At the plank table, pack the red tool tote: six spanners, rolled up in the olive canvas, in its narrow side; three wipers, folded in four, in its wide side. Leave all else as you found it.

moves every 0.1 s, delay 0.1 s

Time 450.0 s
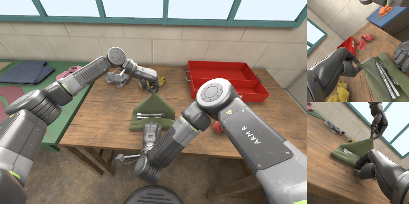C549 R495640326504584555506445583003t515538624i521556626m504556625r487557621l473559609e546566308 L501606359525597499403525502000t513458623i516443624m507455563r490457556l478459551e413575309 E504546

R502499504
R502499502 L501498497500500501500
L501497495500500502500
L500496493500500503500
L499495491500500503500
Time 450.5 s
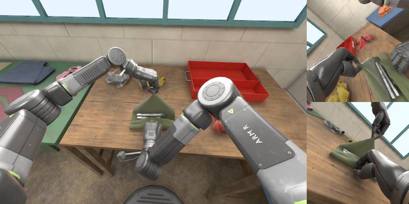C549 R496640328504584554506446584003t515538624i521556626m504556625r487557621l473559609e547565308 L501606359524597499403524502000t513458623i516443624m507455563r490457556l478459551e413575309 E504546

L499493490500500504500
L500493489500500504500
L500494489500500504500
L499495489500500504500
L500494489500500504500
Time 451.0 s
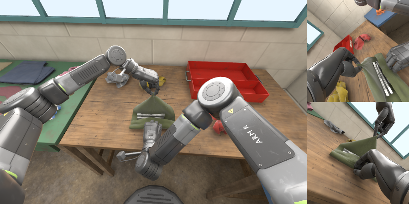C549 R496640328504584554506446584003t515538624i521555626m504556625r487557621l473559609e547565308 L500604354517598499402517502000t513458623i516443624m507455563r490457556l478459551e410572308 E504546

L501495490500500503500
Ri501501500 L501496490500500503500e496493500
L500496489500500503500
Ri501502500 L500496490
Ri500502500 L500496490500500502500
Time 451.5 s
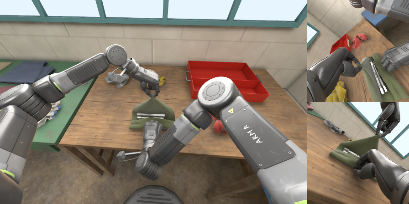C549 R496640328504584554506446584002t515538624i521555625m504556625r487557621l473559609e547565308 L499602349511599499401511502000t513458623i516443624m507455563r490457556l478459551e408569308 E504546

L501497489500501503500
L501496489500500503500
L501497490500500503500
L500498490500500503500
Ri500502501 L500499489500500503500
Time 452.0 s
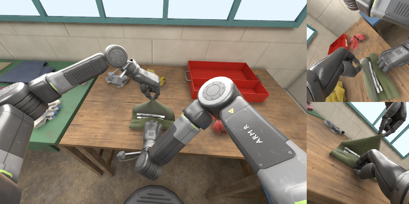C549 R496640328504584554506446584003t515538624i521556625m504555625r487557621l473559609e547565308 L499601344507600500400507502000t513458623i516443624m507455563r490457556l478459551e407567308 E504546

L500499489500500503500
L501499489500500503500
L501499490500500503500
L501499491
L501499493500500502500
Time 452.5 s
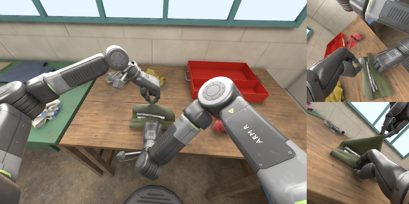C549 R496640328504584554506446584003t515538624i521556625m504555625r487557621l473559609e547565308 L498601339502600500400502502000t513458623i516443624m507455563r490457556l478459551e406566308 E504546

Ri499502501 L501499495
hold
hold
L501498499
Ri501502501
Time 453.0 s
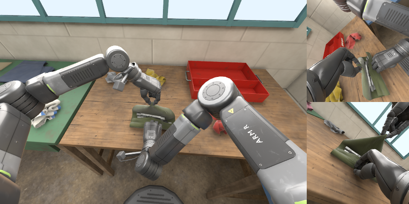C549 R496640328504584554506446584003t515538624i520556625m504555625r487557621l473559609e547565308 L498601338500600500400500502000t513458623i516443624m507455563r490457556l478459551e406566308 E504546

hold
hold
hold
hold
Ri500501500
hold
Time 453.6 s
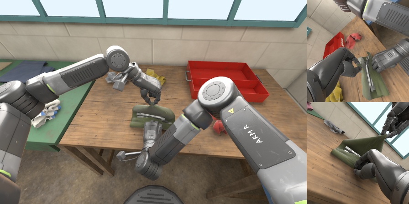C549 R496640328504584554506446584003t515538624i521556626m504556625r487557621l473559609e547565308 L498601338500600500400500502000t513458623i516443624m507455563r490457556l478459551e406566308 E504546

Ri500502500
Rt500499500i500503500m500501500l500501500
R501499497
R501497494499501500500t500499500m500502500r500501500e503503500
R501495491498502500500t500498500i500504500m500503500r500502500l499502500e507506500
R502493488497502501500i500501500m500502500l499501500e510507500
R508489487496502501500t501496500i500502500m500503500r500504500l500503500e516506500
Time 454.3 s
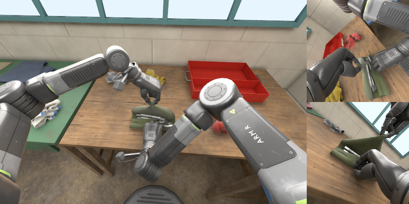C549 R496639326505585552508447585007t514536624i521559625m504558625r487558621l473560609e548566308 L498601338500600500400500502000t513458623i516443624m507455563r490457556l478459551e406566308 E504546

R516486488495503501500t501498500i500500501m500501500r500502500l500502500e524503501
R526482490495504501500t500495500i500503500m500504500r500505500l500505500e531496501
R533480492494504501500t500499500i500501500m500501500r500501500l500501500e535487501
R536478494494504501500t500495500i500505499m500505500r500505500l500505500e537481500
R537479494494504500500t500499500i500501500m500501500r500501500l500501500e538480498
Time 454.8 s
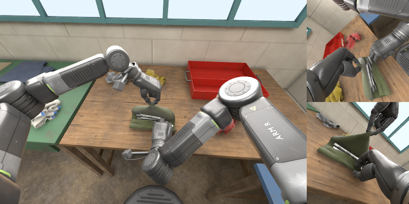C549 R508631320506590544514456589015t515532624i521562626m504561625r487562621l473564609e561565309 L498601338500600500400500502000t513458623i516443624m507455563r490457556l478459551e406566308 E504546

R532481494495503500500t500495500i500505500m500505500r500504500l500505500
R524486495496502500500t500499500i500501500m500501500r500501500l500501500e523481497
R518490498497502501500t500496500i500504500m500504500r500504500l500504500e515479498 L500500497501500500500
R513493500497501501500t500499500i500501500m500501500r500501500l500501500e512480498 L499501494
R516493502495500501500t500495500i500505500m500505500r500504500l500504500e520479494 L498503490503500500500
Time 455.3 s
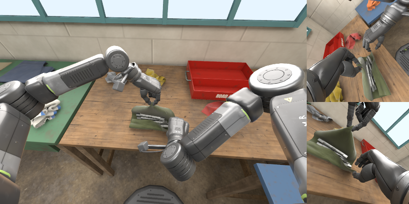C549 R521623318507593536518463591024t515528624i521566625m504566625r487567621l473569609e576554307 L498601337500600500400500502000t513458623i516443624m507455563r490457556l478459551e405566308 E504546

R522491504493500501500t500499500i500501500m500501500r500501500l500501500e533478489 L498505486504500500500
R528489505491500501500t500494500i500505500m500506500r500506500l500505500 L498506483505500500500
R530488505490500502500t500499500i500501500m500501500r500501500l500501500 L498507482506500500500
R529488506490500502500t500494500i500506500m500506500r500506500l500506500 L498507482506500500500e488500492
R528489507490500502500t500499500i500501500m500501500r500501500l500501500 L498508482506501500500
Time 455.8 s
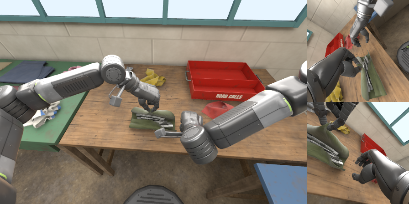C549 R533619320504597522519477596033t515523624i521571625m504571625r487571621l473573609e593543300 L497605330501600509400500502000t513458623i516443624m507455563r490457556l478459551e401567304 E504546

R522490510490500502500t500494500i500506500m500506500r500506500l500506500 L497510483506501500500
R515492512491500502500t500499500i500501500m500501500r500501500l500501500 L497513485507501500500
R508493514491500501500t500494500i500506500m500506500r500506500l500506500 L497514486507501500500
R505495515490500501500t500499500i500501500m501500500r501500500l500501500 L497515486507501500500
R502495515490500502500t501494500i500505500m500505500r500505500l500505500 L497516487508502500500
